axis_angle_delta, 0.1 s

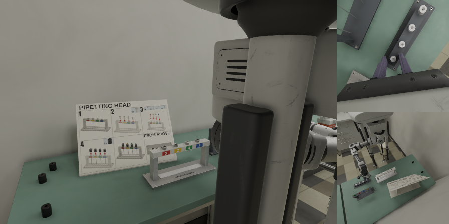R 556 -389 45, 19 -25 -95, -78 -63 0, 33. Base. Camera 11 322 449, 82 -52 -24, -54 -84 1

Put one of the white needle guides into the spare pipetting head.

position: -0.1 -0.1 0.0; gripper: 0.8
